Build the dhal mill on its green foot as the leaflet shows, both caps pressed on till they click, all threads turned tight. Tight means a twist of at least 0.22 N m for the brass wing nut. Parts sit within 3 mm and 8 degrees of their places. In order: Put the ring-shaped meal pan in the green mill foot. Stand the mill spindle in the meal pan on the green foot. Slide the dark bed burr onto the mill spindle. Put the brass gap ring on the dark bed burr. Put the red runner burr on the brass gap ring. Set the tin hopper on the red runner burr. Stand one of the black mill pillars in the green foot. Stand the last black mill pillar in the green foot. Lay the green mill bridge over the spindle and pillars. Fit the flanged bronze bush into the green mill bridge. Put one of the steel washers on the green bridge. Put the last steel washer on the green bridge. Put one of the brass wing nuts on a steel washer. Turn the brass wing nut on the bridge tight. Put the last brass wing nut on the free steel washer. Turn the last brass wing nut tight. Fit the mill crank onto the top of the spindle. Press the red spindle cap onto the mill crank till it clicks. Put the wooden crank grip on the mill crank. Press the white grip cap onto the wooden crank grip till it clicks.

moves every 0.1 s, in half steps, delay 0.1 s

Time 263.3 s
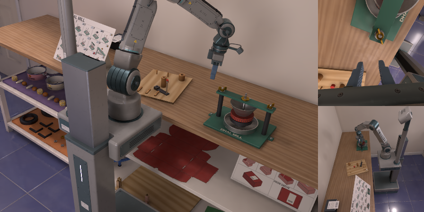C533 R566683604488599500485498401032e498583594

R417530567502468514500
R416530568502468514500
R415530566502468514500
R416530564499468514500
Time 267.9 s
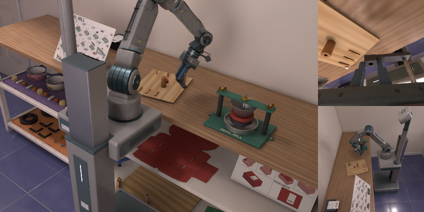C533 R533700629452586484531500405024e499593612

R578464439500528500500
R577464441498528499500
R578464439498528499500e536508480
R577464438500528500500e539512483
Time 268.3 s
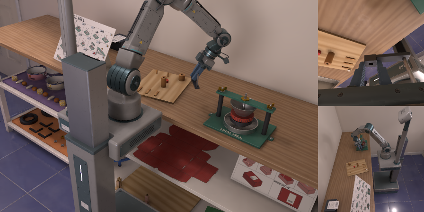C533 R550692616450587495510500401024e507592605

R578464439500528500500
R578464439500528500500
R578466439500528500500
R578466439500528500500
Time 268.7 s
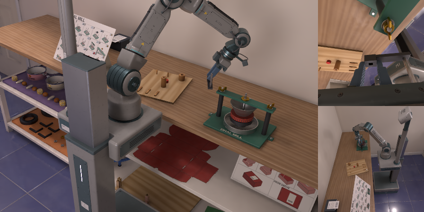C533 R567684603450587506489501401024e516594601

R578466439498528499500
R578466439498528499500
R580472438500528500500
R578484439500530500500
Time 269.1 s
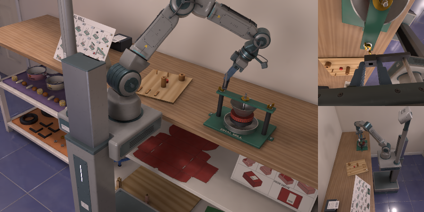C533 R584677590453587516469500405024e527599594

R565506450500530500500
R547524466500530500500
R525530484500524500500e525524494
R509528495500516500500
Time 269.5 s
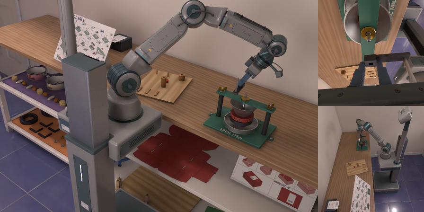C533 R597679580457586526449500414024e539607587

R502516501
R500506500498502499500
hold
hold
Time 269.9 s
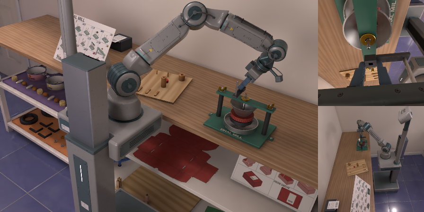C533 R597682580459587528445500417024e540609587

hold
hold
R509500495500506500500
R519504492500514500500
R521506489502516501500
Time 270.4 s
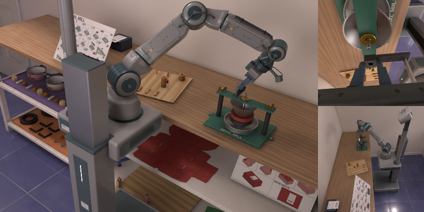C533 R598682580459587528443500418024e541609587

R519506489500512500500
R513502493500508500500
R507502498
R503508500500502500500
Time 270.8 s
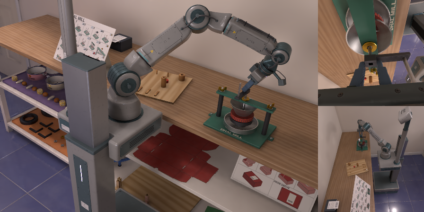C533 R602683578462587532436501423024e544611585

R501512498
hold
R498502499
hold
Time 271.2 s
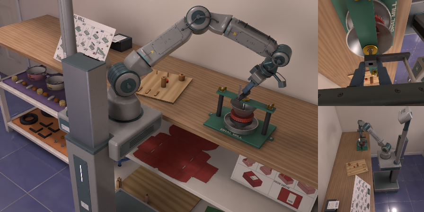C533 R603685578462587533435501424024e544612585

hold
R503500500499500512500
R504502501497500520500
R507506501497500523500
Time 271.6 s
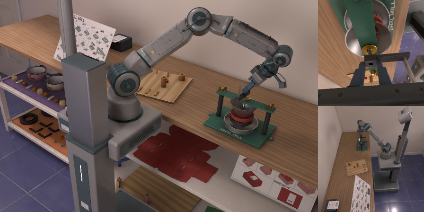C533 R603685578458585532435497424024e545613584

R504504501500500520500
R500506500500500513500e518520481
R500506500500502503500
R498504499502500491500
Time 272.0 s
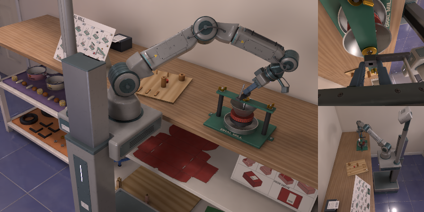C533 R604687578448579531436488424024e551621581

R496504499501500483500
R494504501500500477500
R494502501500500477500
hold
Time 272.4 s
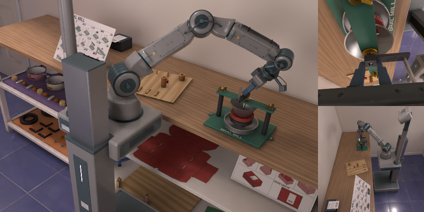C533 R603688578459585533435498424024e547615582

R498500499501500496500
hold
hold
R500502500499494502500
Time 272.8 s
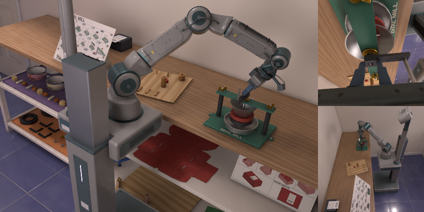C533 R602688578462587533435501424024e544612583

R500506500499490502500
R500508500500490500500
R500508500500492500500
R498508499
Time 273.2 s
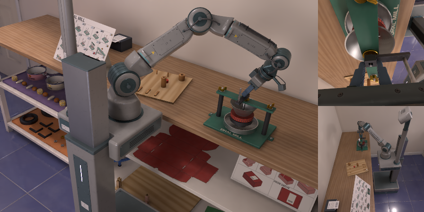C533 R602690578460587530440500420024e545613583

R500510500
R500506500
hold
hold
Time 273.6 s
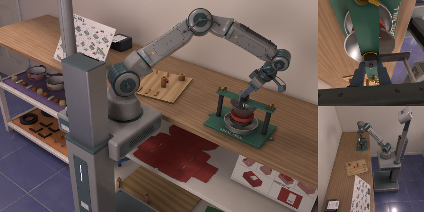C533 R602691578460586530441500419024e546614584

R500502500
R500502500500500500511
R500500500
hold
hold
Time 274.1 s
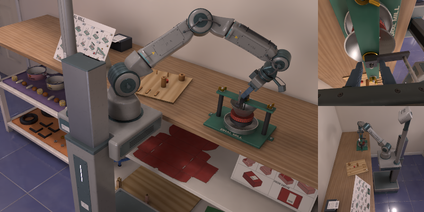C533 R602691578459586530441500419035e546614583

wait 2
R499480502498498499500
R492458507
R474450530498496496500
R454458553498492493500
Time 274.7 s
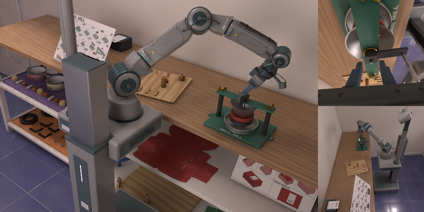C533 R602686578460587529442500419035e544611584

R437476573498492493500
R430496580498494496500
R428512581497494498500
R428518581498494496500
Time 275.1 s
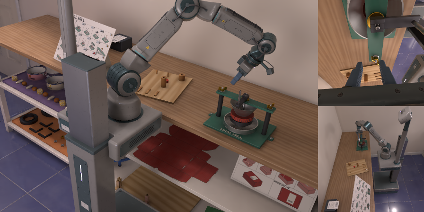C533 R590681592462589526446501416035e530600591

R428518581498494496500
R430518580498494496500
R431520581497494495500
R430518582497494495500
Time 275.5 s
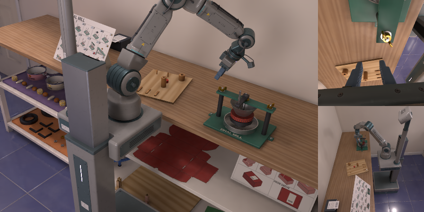C533 R574685609464591522449501414035e517593597

R428518581498494496500e445484525
R428518581498494496500
R430520582498494496500
R431518581498494496500
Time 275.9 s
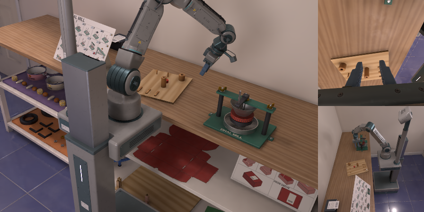C533 R559689627466592519453501412035e505589602

R430518580498494496500
R428518581498494496500
R428520581498494496500
R430520582499496494503
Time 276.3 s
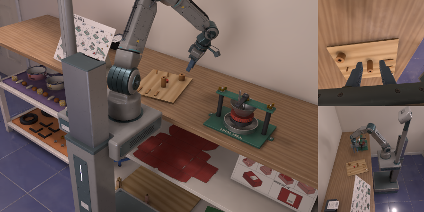C533 R543694644468594516457501410035e496588606

R431522581499496494500
R431526578498494496500e463516537
R436540574497492495500
R442558567497492495500
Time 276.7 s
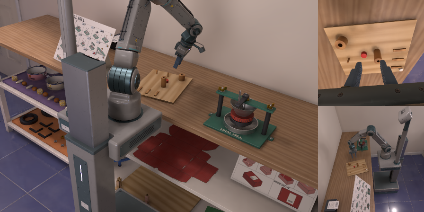C533 R528699661471595513461501408038e488590612

R456572549498494496500
R472578532499494494500
R488566516
R496548505500498497500
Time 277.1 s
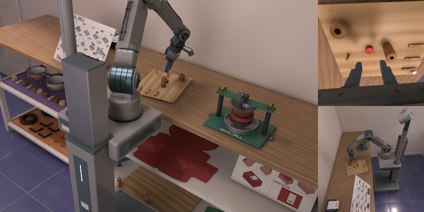C533 R518713673474596509466500406038e485598623

R500524500
hold
hold
R501518498
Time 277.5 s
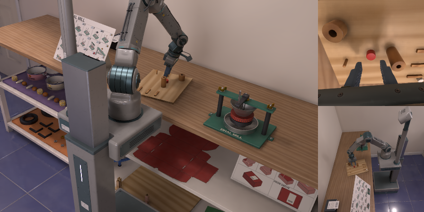C533 R518720673475597509467500406038e486601626

R501536498
R500542500
R499534502
R498520499
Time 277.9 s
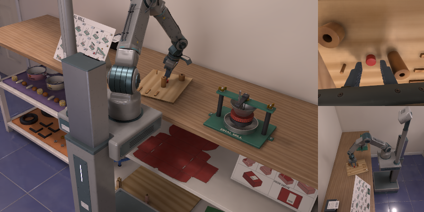C533 R518725673475597509467500406038e488604629

R500508500
hold
hold
R500498500500498500462
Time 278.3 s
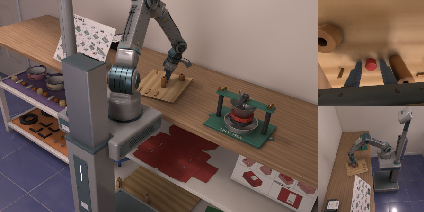C533 R518728673476597509467500406038e489606630

hold
R500500500500500500500
hold
hold
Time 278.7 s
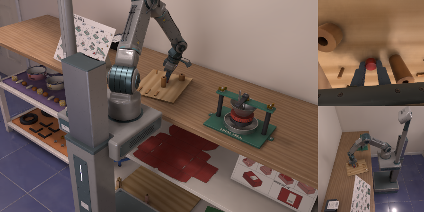C533 R518728673475597509467500406023e489606630

hold
R501478498
R504454495
R511426486
R521414473e485456458
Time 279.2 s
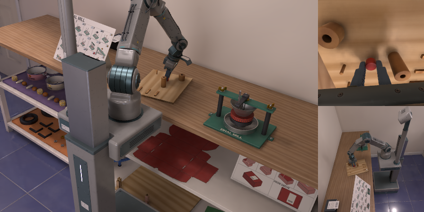C533 R518723673476597509467500406023e487603628

R537416456499498502500
R551428438
R564446426
R567462418500498500500
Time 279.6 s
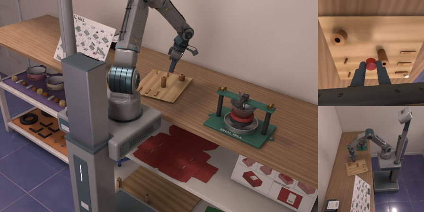C533 R525706664475596509468500405023e487594618

R568470416
R570474415
R571474416
R571474416498498499500
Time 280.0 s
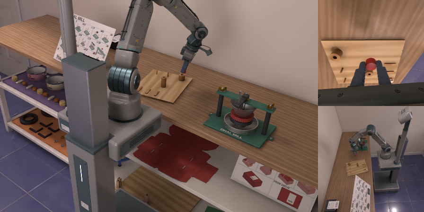C533 R540699646475596509469501405023e493589609

R570474418
R570474415e532502482
R570474415499498502500
R570474418
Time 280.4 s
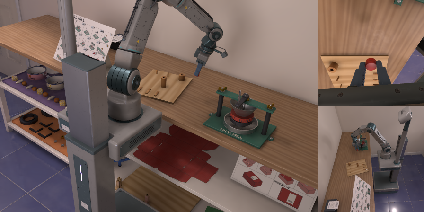C533 R556693628476597508470501405023e500588603

R571476416
R570476415
R570474415
R570474418500498500500
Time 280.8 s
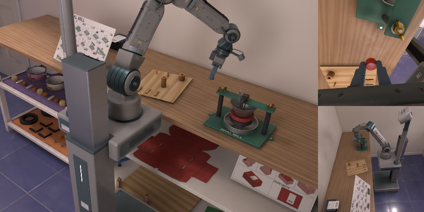C533 R571688610475596508470500404023e509590599

R571476416
R570478418
R566482420e552526482
R560492427
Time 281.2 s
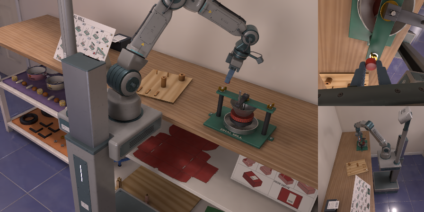C533 R586683592475596508471500404023e520593594

R544506448500498500500
R528516468
R511512486
hold
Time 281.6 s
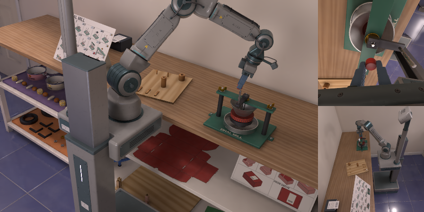C533 R596683580474596508472500404023e529599591

hold
hold
R512502494
R526506487
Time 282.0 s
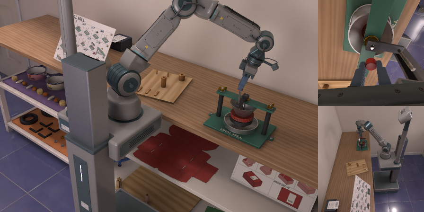C533 R597684580475596508472500404023e530599591

R530508485
R524508489
R515504491
R508502496
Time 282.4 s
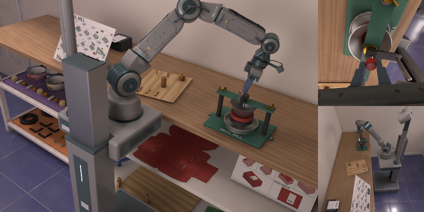C533 R602685577475596508472500404023e534603589

R504506498
R500512500
hold
R500502500
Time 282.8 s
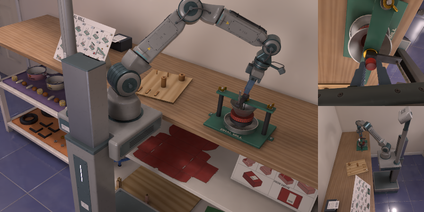C533 R603686577475596508472500404023e536604589

hold
R500500500
R500502500
R500508500497500500500
R500516500
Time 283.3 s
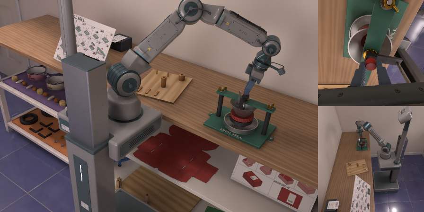C533 R603687577475596508472500404023e536604589

R500522500499500502500
R500524500
R500526500
hold
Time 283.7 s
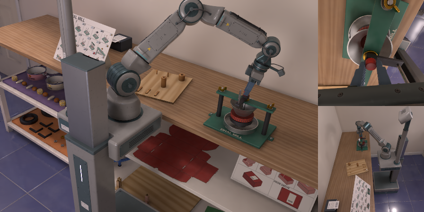C533 R603688577475596507472500404023e537605589

hold
R499512502
R499500502
R500488500
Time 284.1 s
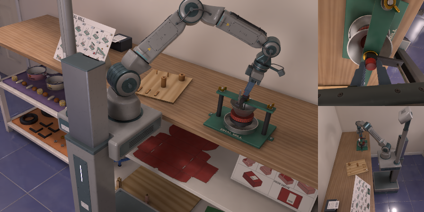C533 R603688577474596507472499404023e537605589

R498478499
R498480499
hold
hold
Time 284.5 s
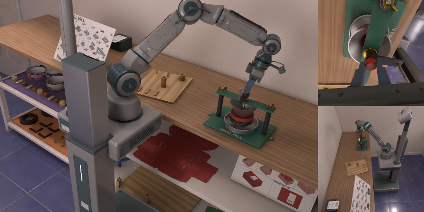C533 R603686577475596507472499404023e536604589

hold
R498506499
R498512499
R500514500
